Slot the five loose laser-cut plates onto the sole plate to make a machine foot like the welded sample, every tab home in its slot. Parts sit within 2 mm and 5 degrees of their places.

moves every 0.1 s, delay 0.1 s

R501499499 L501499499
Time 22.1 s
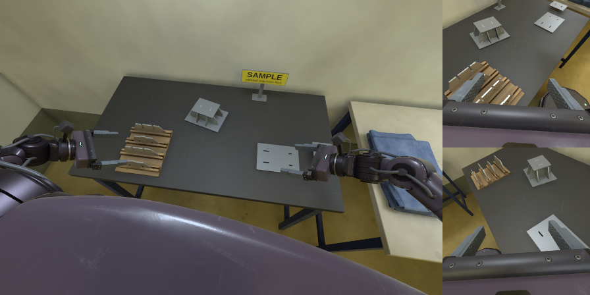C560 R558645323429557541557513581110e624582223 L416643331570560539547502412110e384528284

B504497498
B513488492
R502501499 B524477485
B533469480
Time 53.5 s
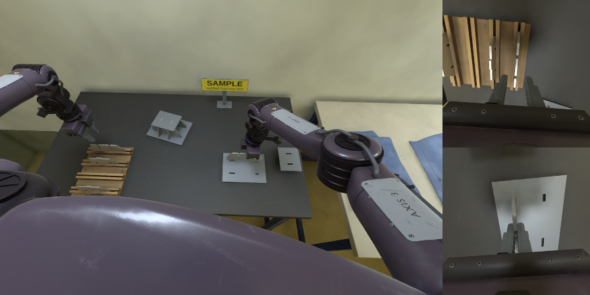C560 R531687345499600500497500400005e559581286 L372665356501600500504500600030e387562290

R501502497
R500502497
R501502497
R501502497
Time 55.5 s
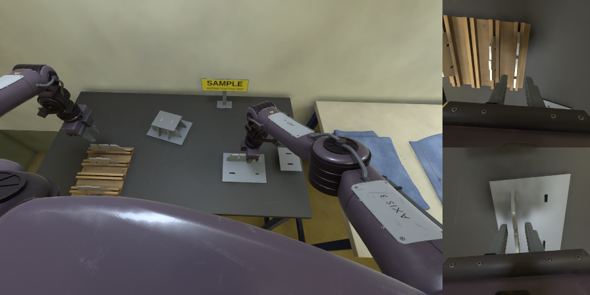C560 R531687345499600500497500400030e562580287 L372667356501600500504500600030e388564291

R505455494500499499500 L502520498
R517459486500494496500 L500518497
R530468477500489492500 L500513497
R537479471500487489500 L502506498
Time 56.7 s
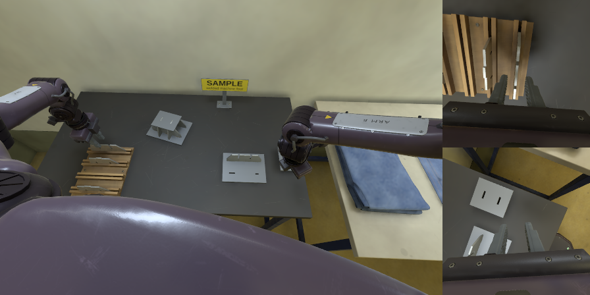C560 R571659318534592519547501412030e604554277 L372676356501600500504500600030e391569294

R537490474505486491500
R533490478506488492500
R527492481505490493500e524500472
R519494486504492495500e520504473
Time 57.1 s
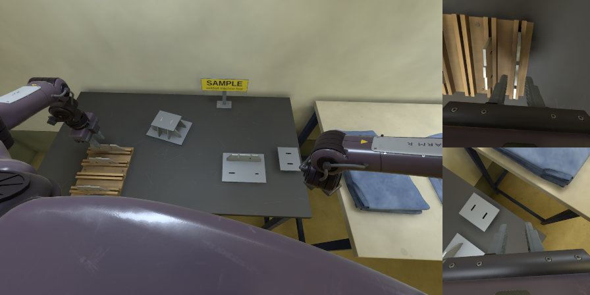C560 R586655308540585534564500423030e616550265 L372676356501600500504500600030e391569294

R513497490503495497500e513502480
R507498495e507501490
hold
hold
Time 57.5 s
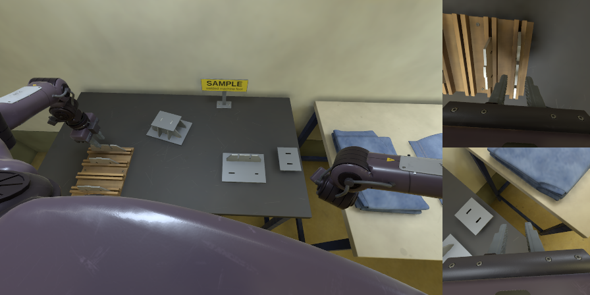C560 R591654305541582539568500427030e620551259 L372676356501600500504500600030e391569295

hold
L501498498
hold
R501501499
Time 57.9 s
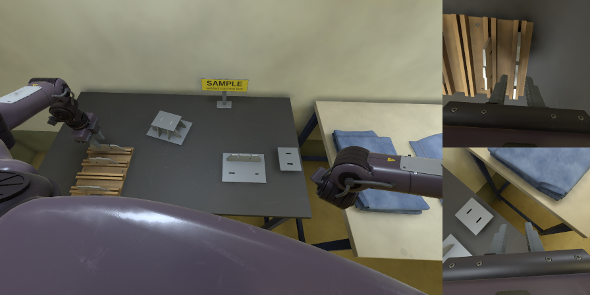C560 R591654305541582539568500427030e621551259 L372676356501600500504500600030e391569294

hold
R501501499
hold
hold
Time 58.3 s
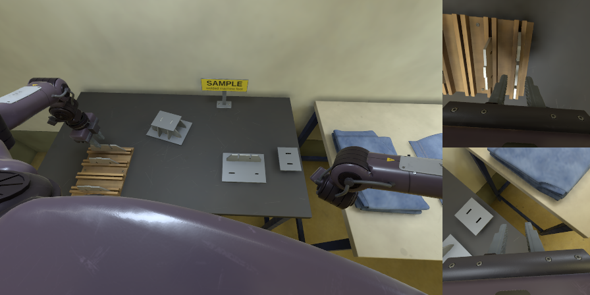C560 R591654305541582539568500427030e620551259 L372676356501600500504500600030e391569294

hold
L501506498
L501514498
L501520499500500501500
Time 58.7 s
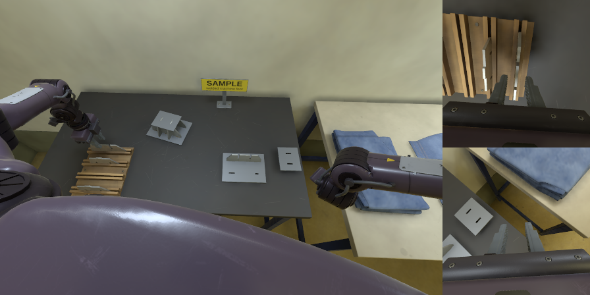C560 R591654305541582539568500427030e620551259 L372680356501600500504500600030e393571296

L501521499
L501518498
L501513498
L501506498
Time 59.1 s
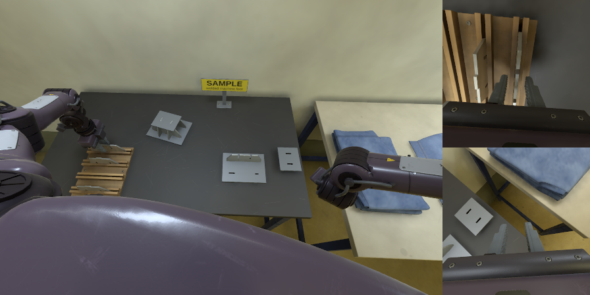C560 R591654305541582539568500427030e620551259 L372688356500600500503500600030e400578299

hold
hold
L501498498501500500470
hold
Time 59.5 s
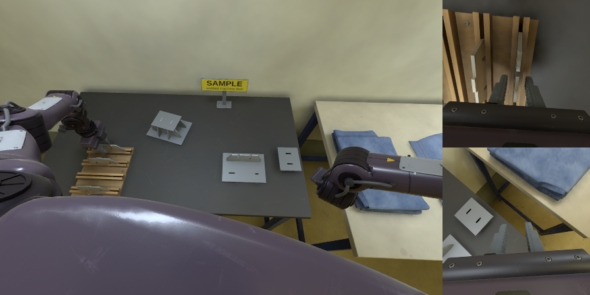C560 R591654305541582539568500427030e620551259 L372689356500600500503500600030e400578300

hold
hold
hold
hold
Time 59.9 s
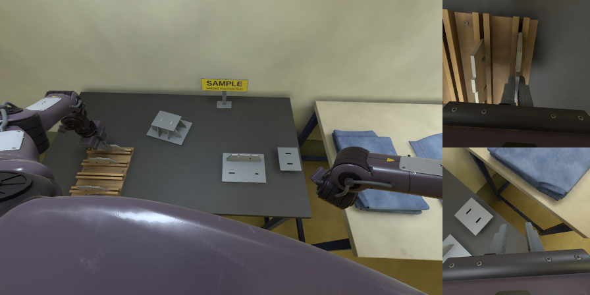C560 R591654305541582539568500427030e620551259 L372689356500600500503500600005e400578299

L501497498
L501492498
L501484498
L501478498
L501476498
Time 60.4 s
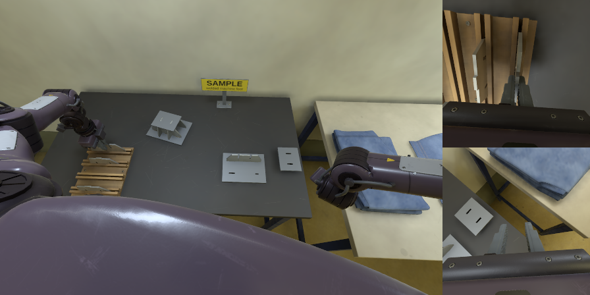C560 R591654305541582539568500427030e621551259 L372685356500600500503500600005e395574296

L501474497
L502472498e489483496
L502476498e493486498
L501482499e496492500
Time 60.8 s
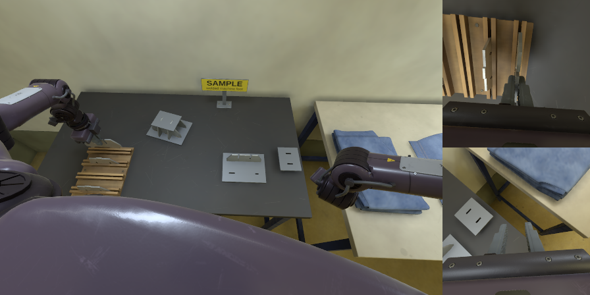C560 R591654305542582539568500427030e621551259 L372674356500600500504500600005e390567293

L501489498
hold
hold
hold
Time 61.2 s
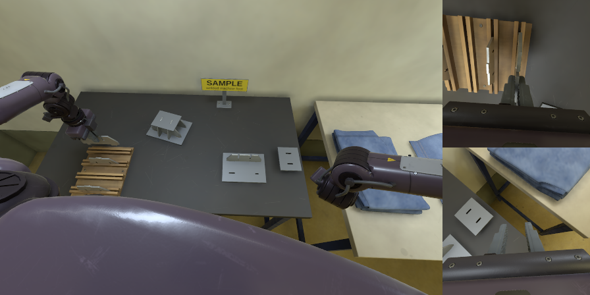C560 R591654305541582539568500427030e621551259 L372671356500600500503500600005e389565292

L504488500500501500500
L509479502500504500500
L522478507500512500500
L535484513500520500500
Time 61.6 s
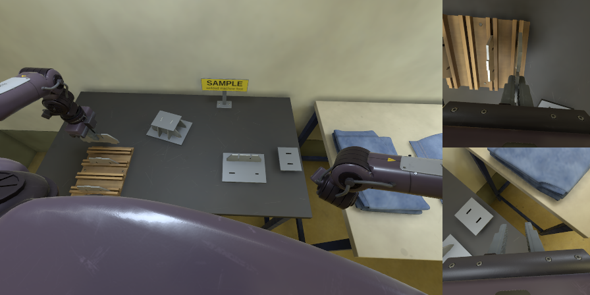C560 R591654305542582539568500427030e621551259 L375666357500600500509500600005e388562291

L546491516500526500500
L551496516500529500500
L553499514500530500500
L553499512500530500500
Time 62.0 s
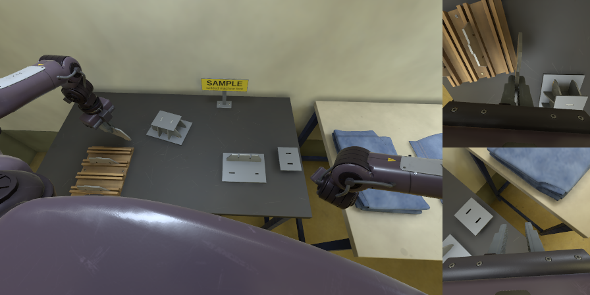C560 R591654305541582539568500427030e620551259 L394663365500600500547500588005e392564297

L553498509500530500500
L553498507501530499500
L553499504500530499500
L553499501500531500500
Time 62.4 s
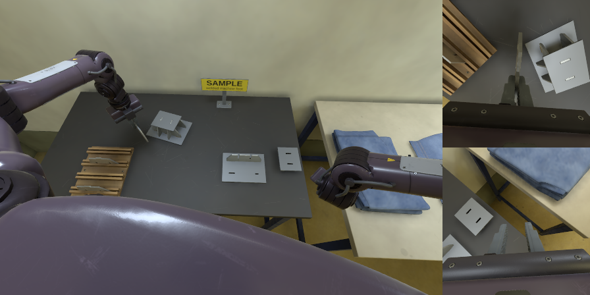C560 R591654305541582539568500427030e620551259 L418664369500600500582500557005e399566304

L555498499500531500500
L554498496500531500500e523501518
L554498494501531500500
L553498491501530500500
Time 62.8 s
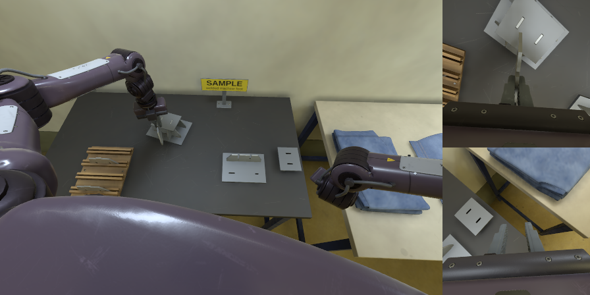C560 R591654305541582539568500427030e620551259 L441664369500600500599500512005e407567310

L552499488500530500500
L553499486500530499500
L552499484500530500500
L551498482500530500500
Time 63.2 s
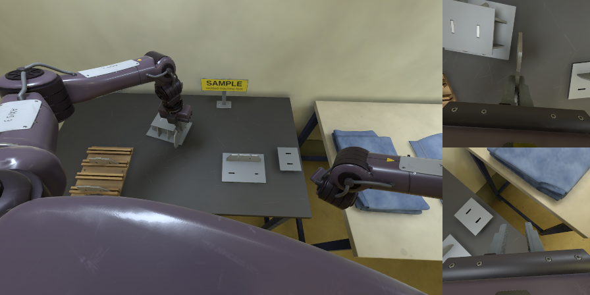C560 R591654305541582539568500427030e620551259 L464664364500600500594500466005e417569316

L551498479500529500500
L550499477500529500500
L549499475500529500500
L547498474500528500500
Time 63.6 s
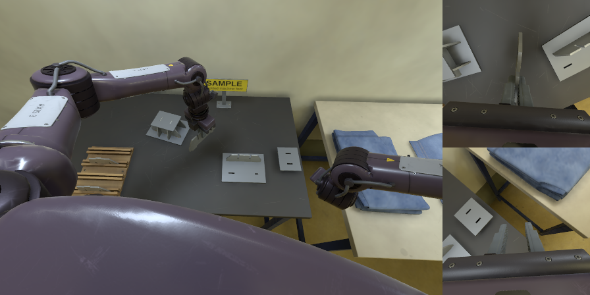C560 R590654305541582539568500427030e620551259 L487665356500600500569500428005e429570320

L546498472500527500500
L545499471500526499500
L544499470500526499500
L543501468500525500500
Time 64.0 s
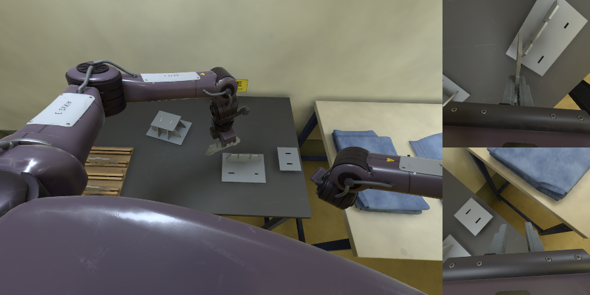C560 R590654305541582539568500427030e619551259 L507665344500600500534500406005e443571322

L539508470500523500500
L532517474500519500500
L522526481500513500500
L511533489500507500500
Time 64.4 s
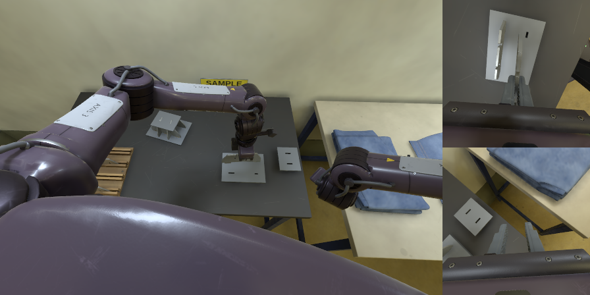C560 R590654305541582539568501427030e619551259 L523671332500600500502500400005e457575321

L503532496500503499500
L499526499
L497516499
L498508499
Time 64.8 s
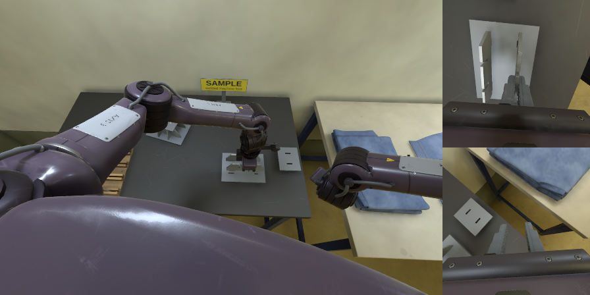C560 R590654305541582539568500427030e619551259 L525684330500600500497500400005e461580318

L499503499
hold
hold
hold
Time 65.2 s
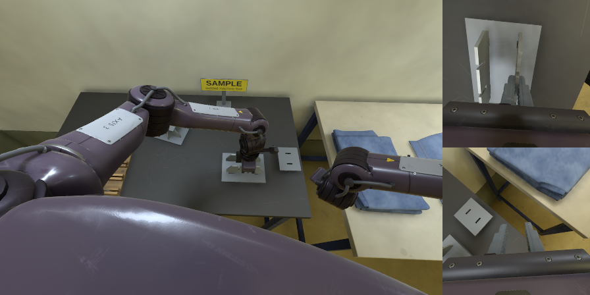C560 R590654305541582539568501427030e619551259 L525686331500600500497500400005e461581318

hold
hold
L497498500
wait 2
L498498499
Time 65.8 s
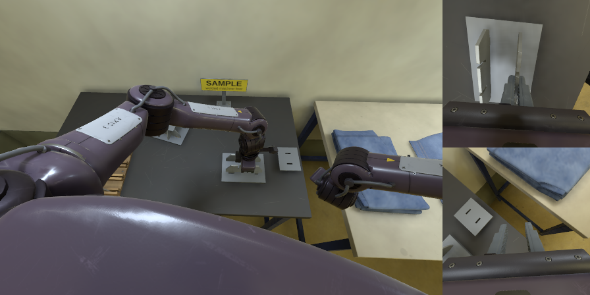C560 R590654305541582539568501427030e619551259 L525686331500600500497500400005e461581318

hold
hold
L499501499
L499503499
L499504498
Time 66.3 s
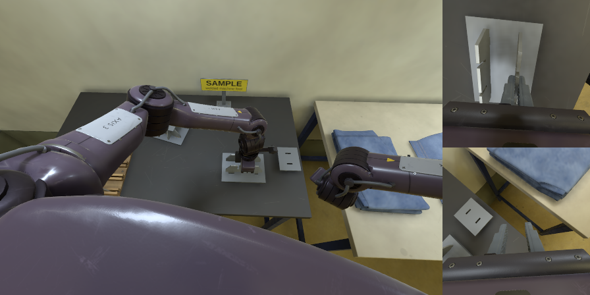C560 R590654305541582539568501427030e619551259 L525687331500600500497500400005e461581317

L499503499
L499502499
L499501499
L499502499
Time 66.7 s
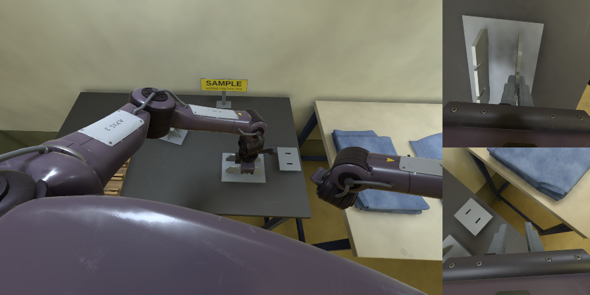C560 R590654305541582539568501427030e619551259 L525689331500600500497500400005e462582317

L498503499
L498503499
L498502499
L498501499
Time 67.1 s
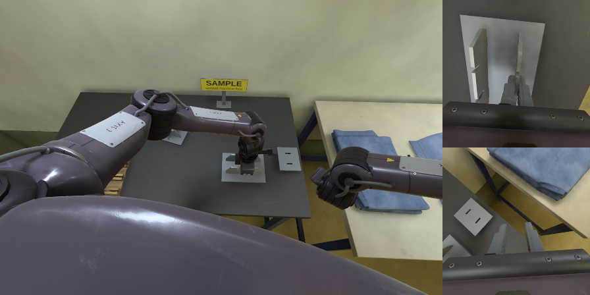C560 R590654305541582539568501427030e619551259 L525691331500600500497500400005e462583316

hold
hold
L498501499500500500525
hold
hold
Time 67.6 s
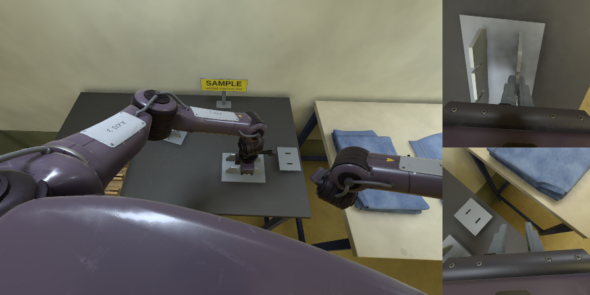C560 R590654305541582539568501427030e619551259 L525691331500600500497500400005e462583316

hold
hold
hold
L499493499
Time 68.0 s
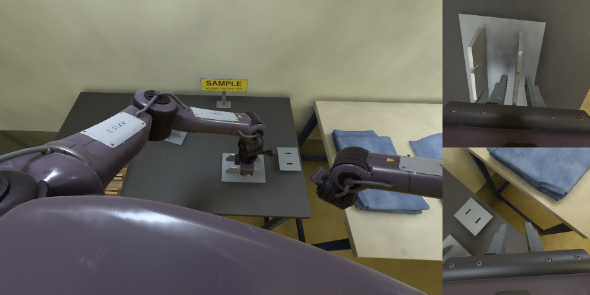C560 R590654305541582539568501427030e619551259 L525691331500600500497500400030e462583316

L499482499
L499471500
L498461500
L490460504500494499500
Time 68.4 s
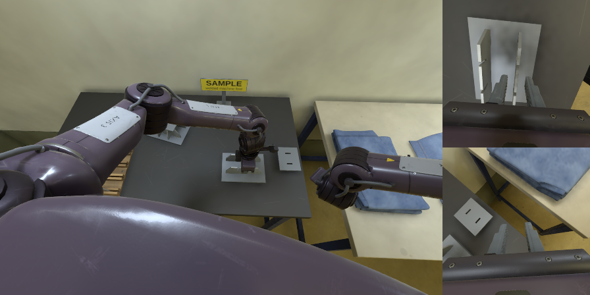C560 R590654305541582539568501427030e619551259 L525680331500600500497500400030e459578320

L477467512500485497500
L464479517500477496500
L457491519501473496500
L456498518501471495500
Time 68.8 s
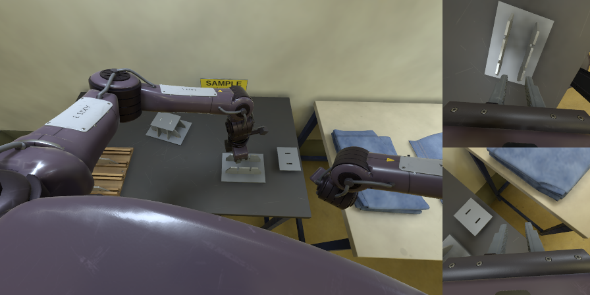C560 R590654305541582539568501427030e619551259 L511670338505600502528501404030e440574321

L456500516502471495500
L456499514503471495500e456496489
L456499512503471496500
L456499510504471496500
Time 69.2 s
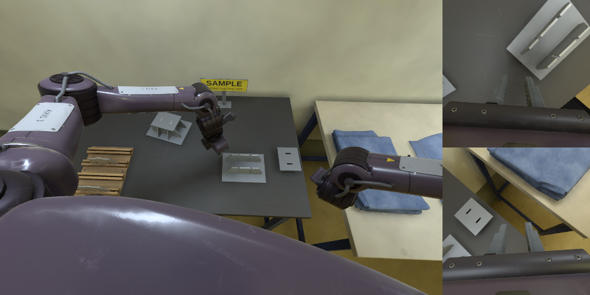C560 R590654305541582539568500427030e620551259 L492670344510599509568500426030e420573316

L455500508504471496500
L454499506505472497500
L454499504505472498500
L454499501505471498500
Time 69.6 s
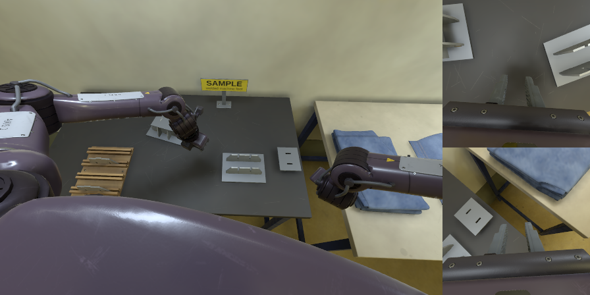C560 R591654305541582539568500427030e620551259 L472670348508598521593500462030e403571306

L453499499505471498500
L453499496505471499500
L453499493505471500500
L452499491506472501500
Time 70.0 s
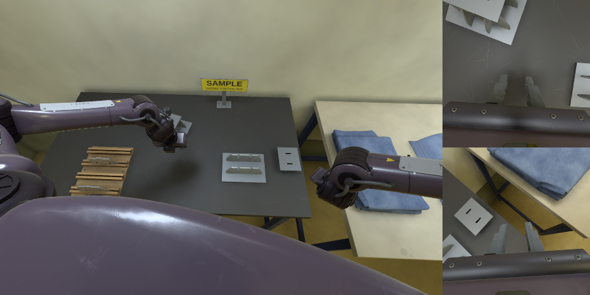C560 R591654305541582539568500427030e620551259 L451670346498596530600500507030e392567296

L451498489506472502500
L451498486505471502500
L451499483505471502500
L451499480505471503500
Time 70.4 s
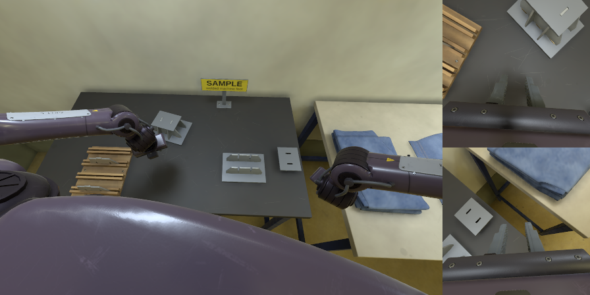C560 R591654305541582539568500427030e620551259 L429669341482593533587500549030e385562288

L451499478504471503500
L452498476504472504500
L452498474503472505500
L453498472502473504500
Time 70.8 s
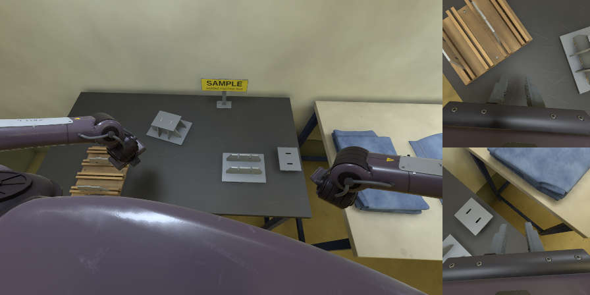C560 R591654305541582539568500427030e620551259 L408669331463589526558500581030e381558282

L454499470502473504500
L455499468502474505500
L457500467501475505500
L461504470501478504500
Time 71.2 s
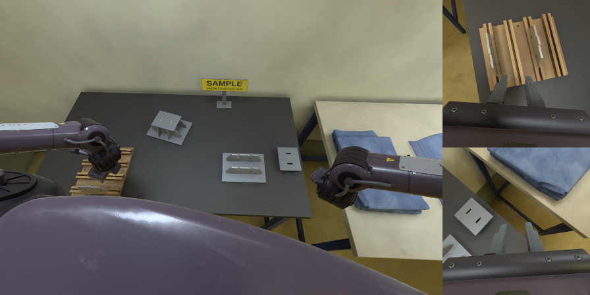C560 R591654305541582539568500427030e620551260 L388669317450586511522500598030e379554278

L467511477501483503500
L476515484500489502500
L487515491
L494511496500499501500
